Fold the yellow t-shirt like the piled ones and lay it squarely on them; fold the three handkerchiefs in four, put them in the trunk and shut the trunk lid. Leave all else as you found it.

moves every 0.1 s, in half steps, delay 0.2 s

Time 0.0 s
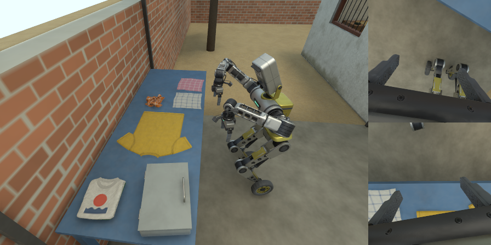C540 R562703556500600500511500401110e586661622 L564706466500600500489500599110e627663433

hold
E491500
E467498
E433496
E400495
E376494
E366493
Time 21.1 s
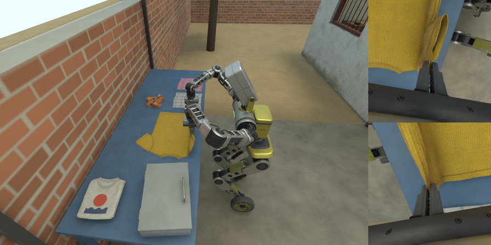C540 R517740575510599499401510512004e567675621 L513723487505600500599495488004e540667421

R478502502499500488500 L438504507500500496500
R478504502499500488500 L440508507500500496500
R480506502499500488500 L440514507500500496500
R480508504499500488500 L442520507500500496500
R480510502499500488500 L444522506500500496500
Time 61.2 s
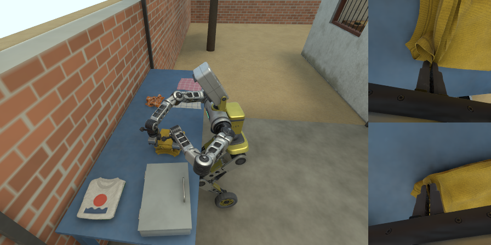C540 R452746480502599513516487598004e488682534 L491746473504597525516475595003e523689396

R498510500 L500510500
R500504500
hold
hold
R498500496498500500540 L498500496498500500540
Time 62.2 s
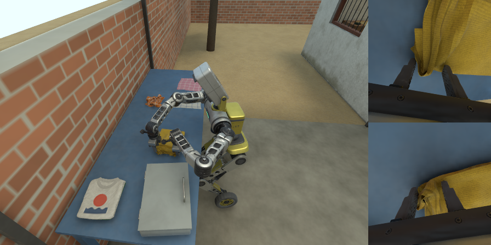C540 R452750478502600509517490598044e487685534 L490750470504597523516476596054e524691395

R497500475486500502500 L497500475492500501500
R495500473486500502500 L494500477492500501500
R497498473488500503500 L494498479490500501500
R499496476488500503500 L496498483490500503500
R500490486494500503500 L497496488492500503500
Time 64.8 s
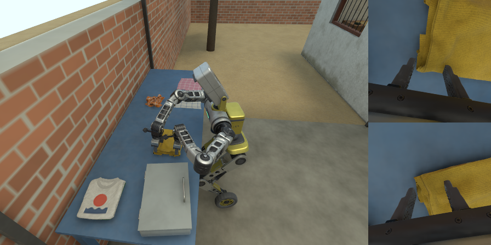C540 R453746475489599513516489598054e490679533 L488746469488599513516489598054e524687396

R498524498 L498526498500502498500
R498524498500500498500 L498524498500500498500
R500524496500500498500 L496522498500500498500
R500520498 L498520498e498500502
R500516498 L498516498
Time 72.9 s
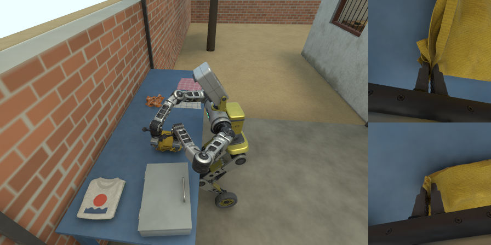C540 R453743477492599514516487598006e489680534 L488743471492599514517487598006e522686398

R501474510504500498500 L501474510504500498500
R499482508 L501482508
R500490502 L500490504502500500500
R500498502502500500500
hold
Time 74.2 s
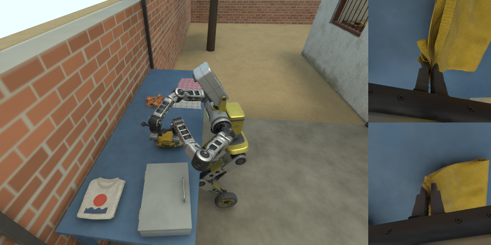C540 R453734480493598519516482597006e490676534 L488734474492598519516483597006e522683398

R500464514494500503500 L500464516496498502500e490468519
R500454518492498503500 L500454520494498503500
R498444522489498505500 L499446524494498503500
R496440522489498507500 L497442524494498503500
R496438522489498507500 L495440524492500503500
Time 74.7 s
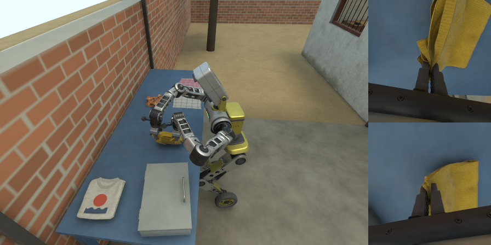C540 R453726483489599513516488598006e489670540 L488726478490598515516487598006e520678402

R496436520489498507500 L493440523492500503500
R492436519487500507500 L494438521492498503500
R490436517487500509500 L492438519491498505500
R486436515485498510500 L488438519491498507500e500456538
R482436514483498510500 L482438518491498509500
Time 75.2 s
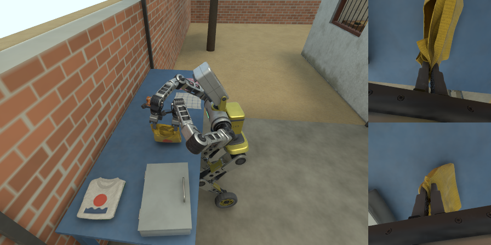C540 R451708489483598502515500599006e491660552 L487709484487599508515494599006e516667411

R476438513483500512500 L478438516491498509500
R470440513483500512500 L474440515491498509500
R469440511483498512500 L470442513489498509500
R464442512483498512500 L468444515489498509500
R462444512480500514500 L464444514491498509500
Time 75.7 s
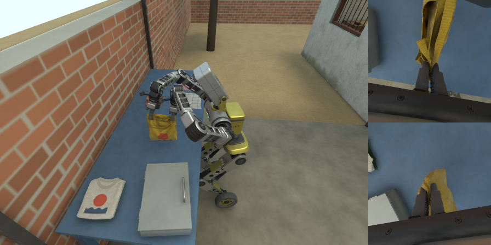C540 R445691492472595487513517598006e493655561 L481692488480598499513504599006e516657422

R461448510478500514500 L462446514491498511500e505468549
R459452509478500514500 L458450515489496511500e514460554
R457456509476502513500 L454452515489496513500e514464558
R453458511476502513500 L448454514489498513500e504478557
R449462508478502514500 L446458512489498513500e496488556
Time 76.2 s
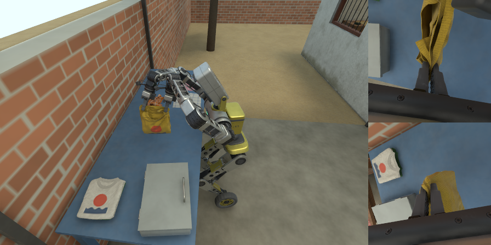C540 R435677495461587469510537593006e494654568 L471678492472595489510515598006e516649435

R449466508480502514500 L449466510491498511500e494492554
R455472507481500512500 L455472509491498509500e495496548
R465478506485500508500 L463478508493500507500
R473484505489502507500 L473484507495500506500
R486492500 L486492502
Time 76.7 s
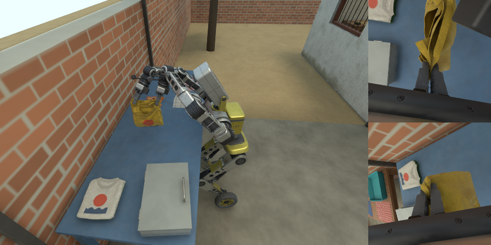C540 R422668498452575454505554584006e492656572 L457668495463591480506524597006e516645450

hold
L500500500500500502500
hold
hold
hold
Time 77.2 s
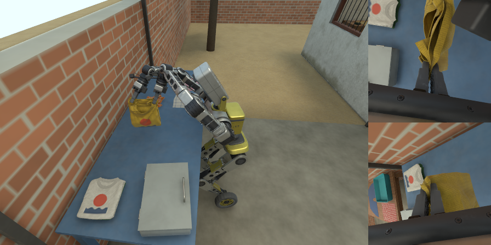C540 R420666498450572453505557582006e491657573 L455667496461589478506526596006e515645454

hold
hold
hold
hold
hold
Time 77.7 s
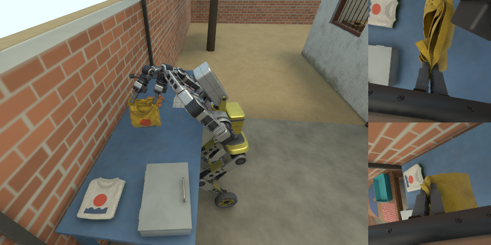C540 R420667498450572453505557582006e491657573 L455667496461589478506526596006e515645454

hold
hold
hold
hold
hold
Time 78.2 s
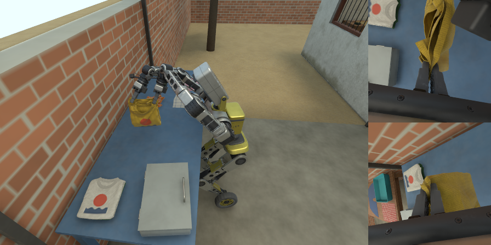C540 R420667498450572453505557582006e491657573 L455667496461589478506526596006e515645454

hold
hold
hold
hold
hold
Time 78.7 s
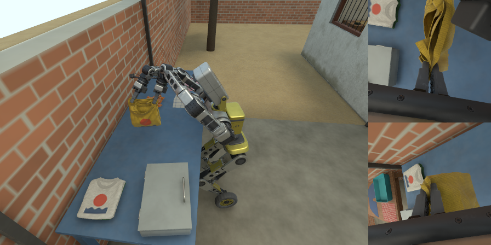C540 R420667498450572453505557582006e491657573 L455667496461589478506526596006e515645454

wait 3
B499500500
B490500500
B475500500
B460500500
B451500500
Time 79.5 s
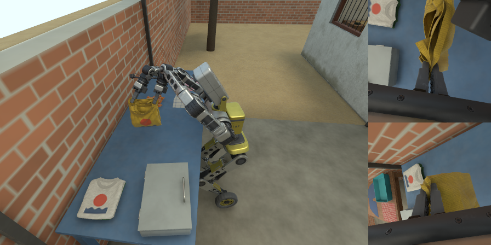C540 R420667498450573453505557582006e493657573 L456667496461590478506526596006e516645454

B451500501
B458500501
B472500500
B489500500
B500500505
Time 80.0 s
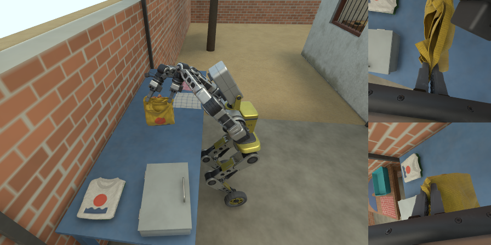C540 R445666501450572452505557582006e516657575 L480666499461589478505526596006e540645456

B503500512
B501500520
R502498496 L502498498 B500500528
B500500536
B500500544
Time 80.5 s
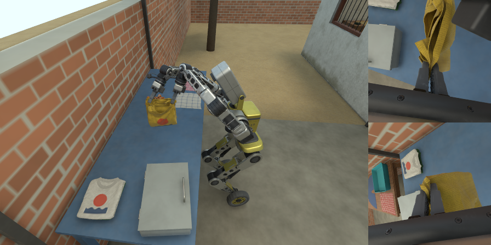C540 R448667496452572451502557582006e517657573 L483667495462589477502526597006e544645455

B499500551
R502500499500498500500 L502500499 B499500557
L502500499500498500500 B500500562
B500500567
B500500572
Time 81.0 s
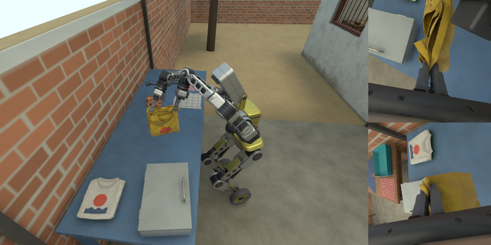C540 R454667471461572443488557581006e509657558 L489667476466589471486526596006e556645447

R500498500 B500500576
B500500579
B500500581
B500500583
R501500498 L501498498 B500500584
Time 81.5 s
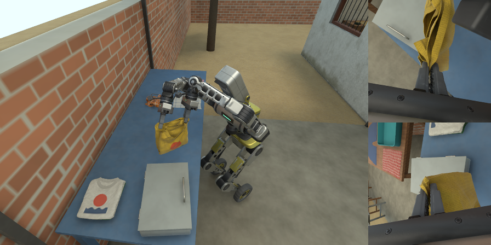C540 R472667433478573435466557575006e501657533 L504667448476590463460526588006e577645438

B500500583
B500500582
B500500581
B500500578
B500500575
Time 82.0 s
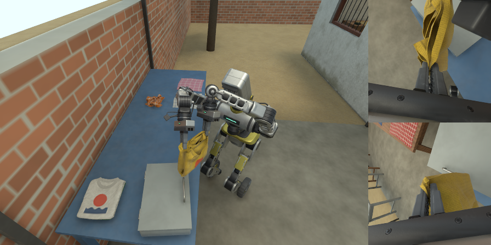C540 R504667399499573431445557561006e501657502 L530667422488590457435526571006e602645436

B500500571
L498500501 B500500566
R499498503 B500500560
B500500555
B500500548
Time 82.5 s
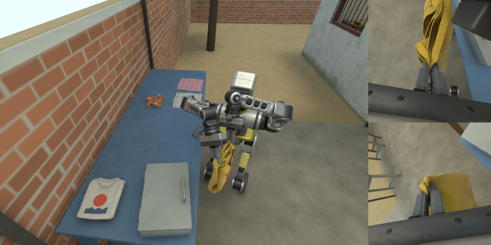C540 R541667378518573434430557543006e509657476 L559667408501590455418526550006e625645441

B500500541
R498500501 B500500534
L499500502 B500500526
B500500518
R496500501 L496500501 B500500510
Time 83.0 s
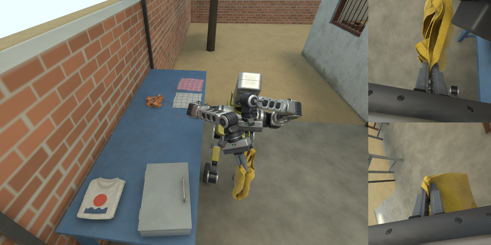C540 R565667371529573438424557530006e517657462 L578667403508590456410526535006e637645447

B502500503
B507500500
B516500500
L502500498 B526500500
B535500500
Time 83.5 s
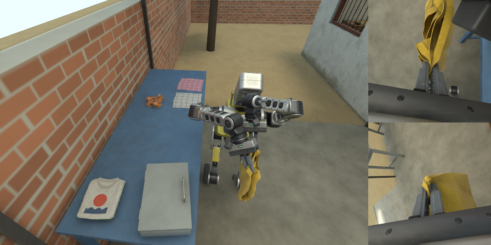C540 R570666369532572439423557528006e518657458 L582667402510589456409526532006e639645447

B542500501
B549500501
B555500501
B561500501
B565500501
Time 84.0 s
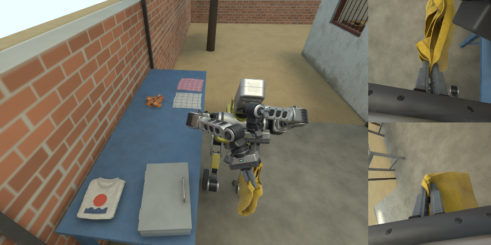C540 R567666350532572439423557527006e515657439 L579666383510589456409526532006e636645428

B568500501
B569500501
B570500501
B569500500
B567500500
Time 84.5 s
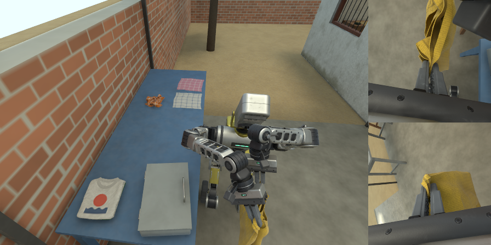C540 R561667314532572439423557527006e509657404 L573667347510589457409526532006e630645393

R500500500 B564500501
B560500501
B555500501
B549500501
B542500501
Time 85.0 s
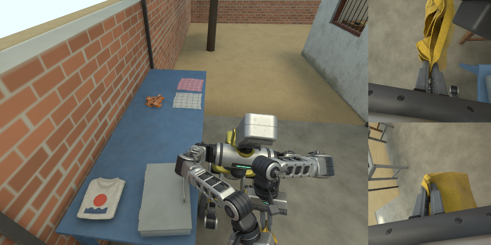C540 R555667279532573439423557527006e503657368 L567667312510590457409526532006e624645358

B534500500
B525500500
B516500500
B507500500
B502500497
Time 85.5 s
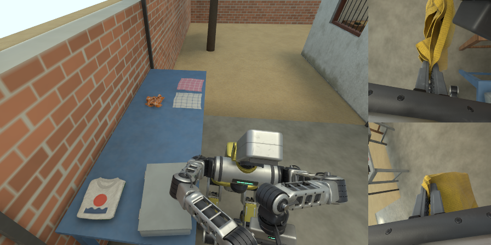C540 R552667258532573439422557527006e500657347 L564667291510590457409526531006e621645337

B500500491
B500500482
B500500474
L498500500 B500500466
R498500500 L498500500500502500500 B500500459
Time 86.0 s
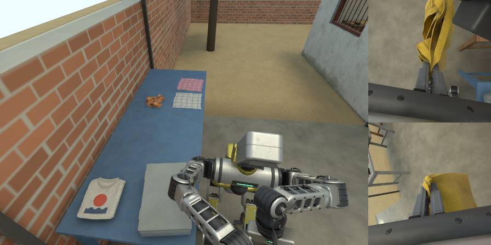C540 R548667257531572438423557529006e498657348 L561667290509589456409526534006e619645335

R498500500500502500500 B500500452
R498500501 L498500501 B500500445
R498498501 B500500439
B500500434
B500500429
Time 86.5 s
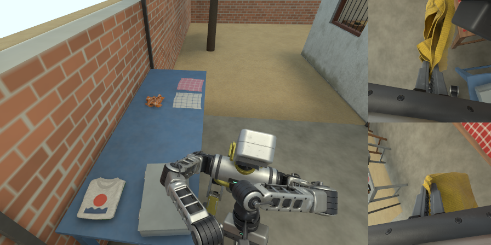C540 R524667264520572434429557542006e490657362 L542667294502590455417526549006e607645329

B500500425
B500500422
B500501419
B500501417
B500500417
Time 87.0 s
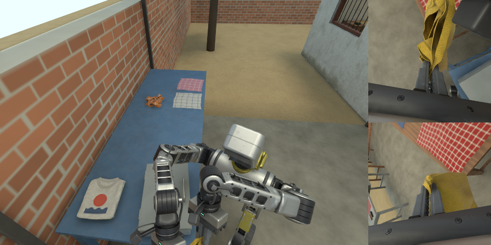C540 R488666283501572431443557559006e481657387 L513667308490590457433526569006e585645324

R499500501 B500499417
B500500417
B500500419
R503500500 B500500421
B500500424
